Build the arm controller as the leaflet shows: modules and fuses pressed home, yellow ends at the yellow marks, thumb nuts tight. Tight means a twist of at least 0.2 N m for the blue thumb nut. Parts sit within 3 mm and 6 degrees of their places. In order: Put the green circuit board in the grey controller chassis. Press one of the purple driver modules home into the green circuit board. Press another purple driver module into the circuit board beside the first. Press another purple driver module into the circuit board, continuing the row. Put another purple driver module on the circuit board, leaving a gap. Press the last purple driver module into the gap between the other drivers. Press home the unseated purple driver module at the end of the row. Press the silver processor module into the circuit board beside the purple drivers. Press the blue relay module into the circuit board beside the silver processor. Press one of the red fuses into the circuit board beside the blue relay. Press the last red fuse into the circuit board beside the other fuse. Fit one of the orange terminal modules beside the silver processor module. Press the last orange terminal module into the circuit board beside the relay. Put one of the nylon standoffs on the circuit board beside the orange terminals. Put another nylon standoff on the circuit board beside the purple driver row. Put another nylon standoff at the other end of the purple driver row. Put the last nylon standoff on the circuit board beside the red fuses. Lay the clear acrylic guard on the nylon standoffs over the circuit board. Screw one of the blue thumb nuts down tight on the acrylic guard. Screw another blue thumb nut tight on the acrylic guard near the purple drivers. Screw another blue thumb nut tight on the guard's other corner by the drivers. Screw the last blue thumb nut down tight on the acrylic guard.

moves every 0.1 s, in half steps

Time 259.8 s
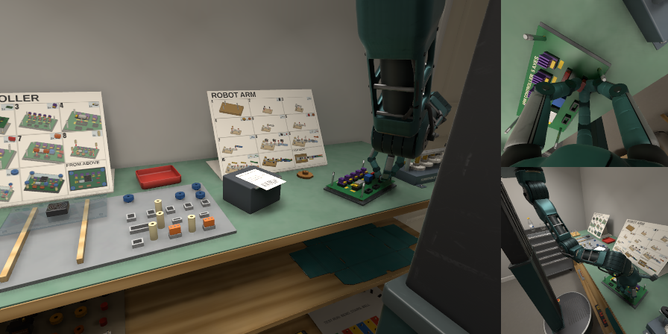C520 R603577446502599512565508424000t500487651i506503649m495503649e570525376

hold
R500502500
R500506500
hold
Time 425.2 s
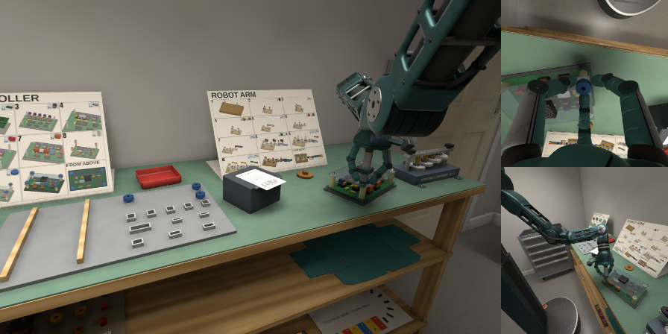C520 R578569421499600500401499485029t500477652i519511653m480511652e558511353

R502500500502400498500m500500501
R500500498502400498500m500500501
R500500498500398500500
R502500500500406500500
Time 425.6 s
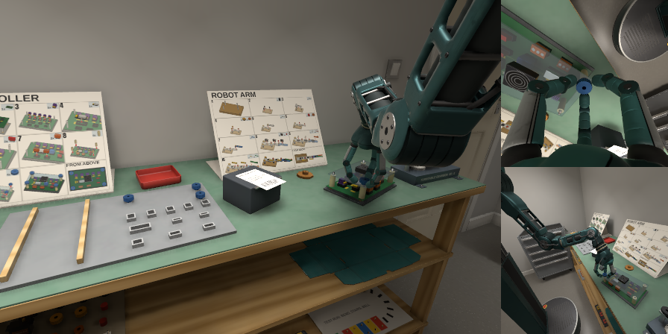C520 R578569421500600499438500421029t500477653i519511653m480511652e560518342

R502500502502442500500
R502500500502480500500
hold
hold
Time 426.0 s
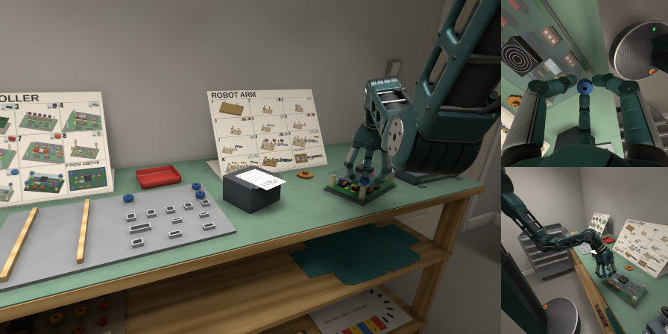C520 R578569421501600501461501408029t500477653i519511653m480511652e561519340

Rt500504500i497498500m502499500
R500502500498504502500t500506500i495497500m504498500
R500502500498506502500t500506500m504498500
R500500500500506500500t500501499i500500499m504497500
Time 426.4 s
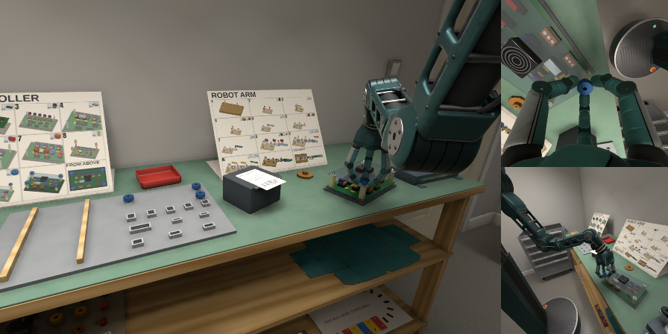C520 R578569421500600500459500409023t500481653i518510653m482510653e561519340

Rt500504498i496498498m502499499
R500502498500510500500t500508496i491495495m507496496
R500500498500544500500t500510496i488493495m510494495
R500500498498580500500
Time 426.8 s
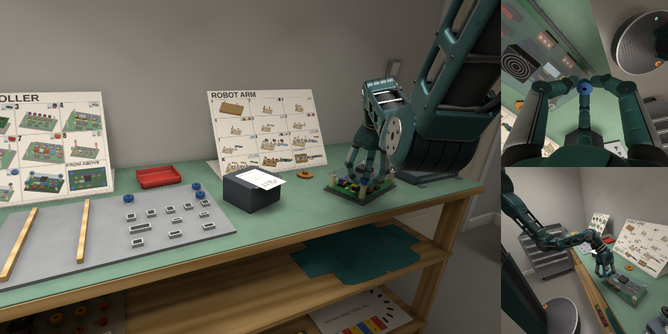C520 R578569421500600500445500416022t500481653i517510652m484509652e560519341

R500500500498598500500t500510496m510494495
R498500498500602498500t500511495i488493494m511494494
R498500498500602498500t500512495i486492493m512493493
R498500498500602500500t500513494i486491492m513492493
